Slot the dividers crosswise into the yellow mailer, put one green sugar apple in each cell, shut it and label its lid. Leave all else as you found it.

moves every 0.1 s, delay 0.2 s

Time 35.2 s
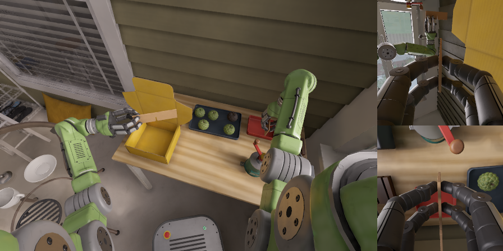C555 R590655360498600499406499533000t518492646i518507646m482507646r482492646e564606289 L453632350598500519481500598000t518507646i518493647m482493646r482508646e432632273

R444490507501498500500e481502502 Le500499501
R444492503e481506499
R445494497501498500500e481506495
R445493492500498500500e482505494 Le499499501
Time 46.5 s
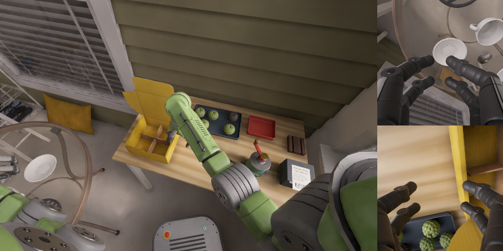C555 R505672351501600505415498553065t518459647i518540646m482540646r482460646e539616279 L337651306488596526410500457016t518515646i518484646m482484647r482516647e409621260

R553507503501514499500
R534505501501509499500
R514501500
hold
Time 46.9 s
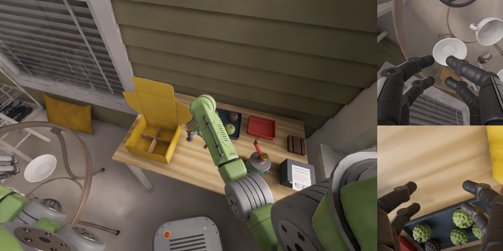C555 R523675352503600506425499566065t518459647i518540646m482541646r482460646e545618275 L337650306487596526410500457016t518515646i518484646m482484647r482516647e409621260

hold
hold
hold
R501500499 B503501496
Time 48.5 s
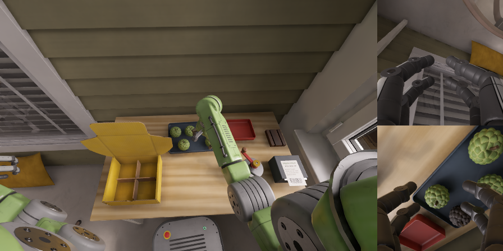C555 R525675351504600506426499567065t518459647i518540646m482541646r482460646e546618273 L337651305488596525410500457016t518515646i518484646m482484647r482516647e410621258

hold
hold
hold
hold
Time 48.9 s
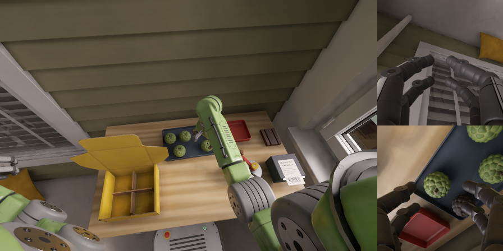C555 R525675351504600506426499567065t518459647i518540646m482541646r482460646e546618273 L337651305487596525410500457016t518515646i518484646m482484647r482516647e410621258

hold
hold
hold
hold
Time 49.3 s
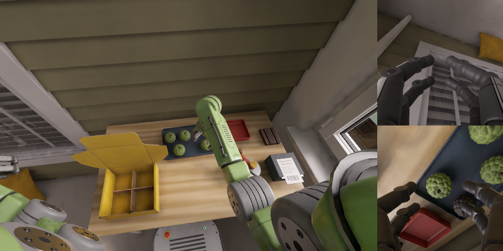C555 R524675352504600506426499567065t518459647i518540646m482541646r482460646e545618275 L337651306487596526410500457016t518515646i518484646m482484647r482516647e409621260

hold
hold
R484499510501504500500
R466499520501508500500
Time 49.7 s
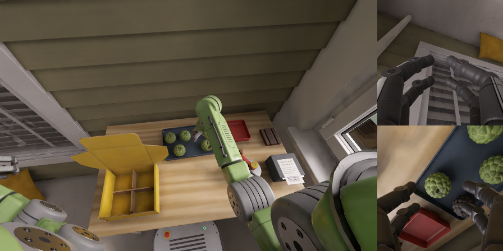C555 R525675352504600506426499567065t518459647i518540646m482541646r482460646e545618275 L337650306487596526410500457016t518515646i518484646m482484647r482516647e409621260

R457498526501509500500
R457497525501509500500
R458496524502509500500
R461497522502509501500
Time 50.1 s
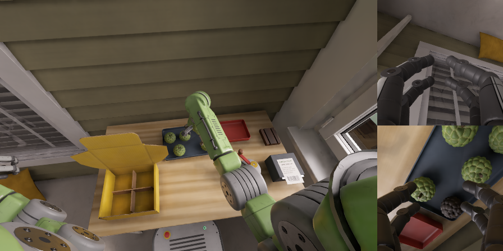C555 R509674361506600506434499575066t518459647i518540646m482541646r482460646e537614286 L337651306487596526410500457016t518515646i518484646m482484647r482516647e409621260

R476498514502506501500
R491498505
hold
hold
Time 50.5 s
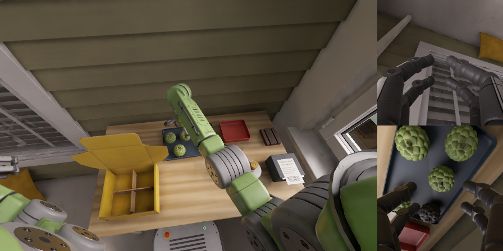C555 R499674367506600507441498580066t518459647i518540646m482541646r482460646e531611294 L337651306487596526410500457016t518515646i518484646m482484647r482516647e410621260

hold
R501500499
hold
R501501499
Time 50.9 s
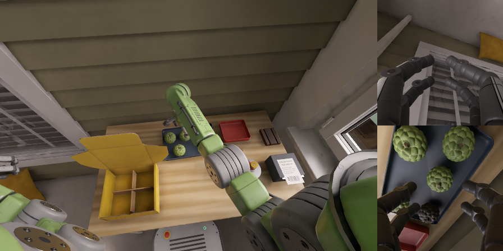C555 R498673368506600508441497580066t518459647i518540646m482541646r482460646e530611294 L337650306487596526410500457016t518515646i518484646m482484647r482516647e409621260

hold
hold
hold
R501513500
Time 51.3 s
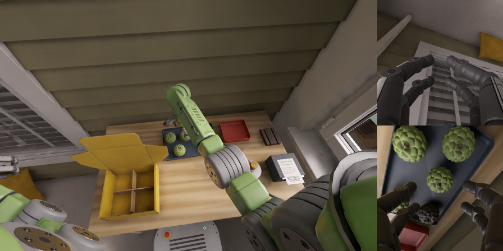C555 R498674367506600508441497580066t518459647i518540646m482541646r482460646e531611294 L337651306487596526410500457016t518515646i518484646m482484647r482516647e409621260

R502527501
R503531501
R503526501
R502524501
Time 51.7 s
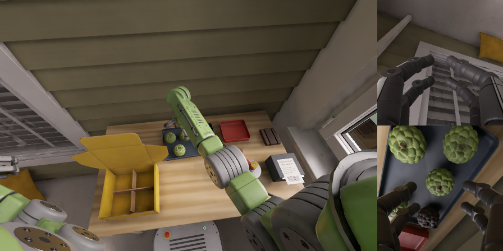C555 R499682368506600508441498580066t518459647i518540646m482541646r482460646e530614295 L337651306487596526410500457016t518515646i518484646m482484647r482516647e409621260

R503523500
R502514500
hold
hold
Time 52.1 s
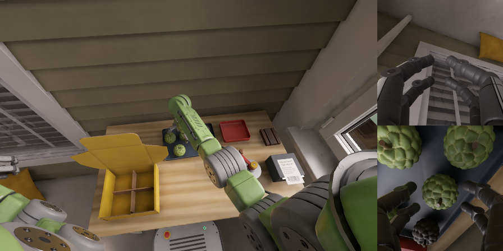C555 R499691368506600508441498580066t518459647i518540646m482541646r482460646e530617296 L337650306487596526410500457016t518515646i518484646m482484647r482516647e409621260

Rt500503499i500497500m500497500r500503500
Rt500505499i500495500m500495500r500505500
Rt500505500m500495500r500505500
Rt500505500i500495500m500495500r500505500
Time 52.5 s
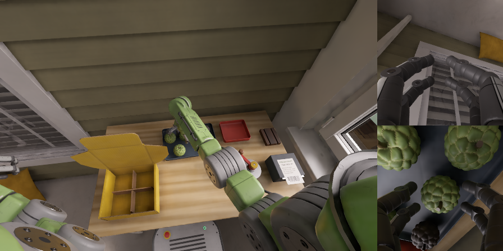C555 R499691369506600508441497580061t518462646i518538646m482538646r482462646e530617295 L337651306487596526410500457016t518515646i518484646m482484647r482516647e409621260

Rt500504500i500495500m500495500r500505500
Rt500505500i500495500m500495500r500505500
Rt500504500i500495500m500495500r500505500
Rt500504500i500495500m500495500r500505500
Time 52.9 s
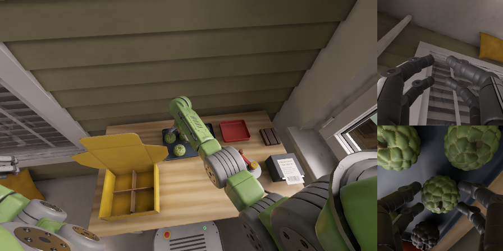C555 R499691369506600508441497580049t518467646i518533646m482533646r482468646e530617295 L337651306487596526410500457016t518515646i518484646m482484647r482516647e409621260

Rt500504500i500495500m500500501r500505500
Rt500501500i500499500m500499500r500501500
Rt500503499i500494499m500493498r500505499
Rt500507498i500489497m500487496r500510497
R501499499t500508498i500488497m500487497r500512497
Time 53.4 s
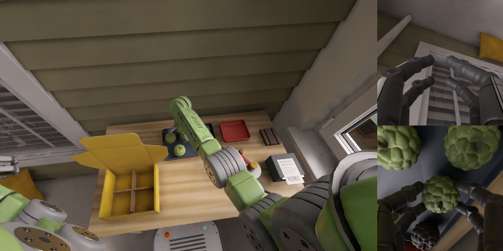C555 R499691369506600508441497580044t518470646i518530647m482531647r482471647e530617295 L337651306487596526410500457016t518515646i518484646m482484647r482516647e409621260

R501492499
R501483499m500489498
R501470500
R501461497500499500500
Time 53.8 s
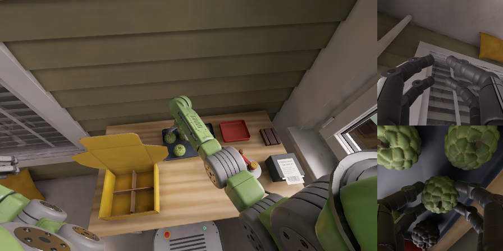C555 R499688368506600508441497580041t518471646i518528646m482529646r482472646e531616295 L337651306487596526410500457016t518515646i518484646m482484647r482516647e409621260

R502457484500495500500
R503457469500490500500
R505457459500487500500
R506458456500486500500e513496467
